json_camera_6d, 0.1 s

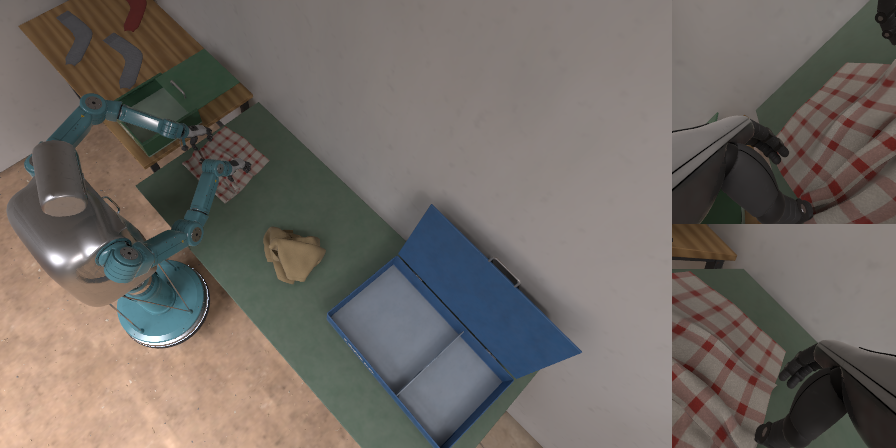R -433 -220 1992, -5 40 91, 71 -63 32, 60, tips 15 9 124, 21 84 125, 4 84 125. L -609 -369 2050, -5 41 91, -71 63 -32, 60, tips 15 -9 124, 21 -84 125, 4 -84 125. Base. Camera 1827, 4 -41 -91
{"right": {"position": [-0.433, -0.220, 1.992], "rotation": [-0.706, -0.662, 0.253, 0.707, -0.631, 0.320], "gripper": 0.060, "thumb": [0.015, 0.009, 0.124], "index": [0.021, 0.084, 0.125], "middle": [0.004, 0.084, 0.125]}, "left": {"position": [-0.609, -0.369, 2.050], "rotation": [0.705, 0.660, -0.259, -0.708, 0.632, -0.317], "gripper": 0.060, "thumb": [0.015, -0.009, 0.124], "index": [0.021, -0.084, 0.125], "middle": [0.004, -0.084, 0.125]}, "base": [0.000, 0.000, 0.000]}

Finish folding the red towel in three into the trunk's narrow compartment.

{"right": {"position": [-0.432, -0.221, 1.993], "rotation": [-0.705, -0.661, 0.256, 0.707, -0.632, 0.317], "gripper": 0.059, "thumb": [0.015, 0.012, 0.124], "index": [0.021, 0.081, 0.125], "middle": [0.004, 0.082, 0.125]}, "left": {"position": [-0.609, -0.369, 2.051], "rotation": [0.705, 0.660, -0.260, -0.708, 0.631, -0.317], "gripper": 0.059, "thumb": [0.015, -0.012, 0.124], "index": [0.021, -0.081, 0.125], "middle": [0.004, -0.082, 0.125]}, "base": [0.000, 0.000, 0.000]}
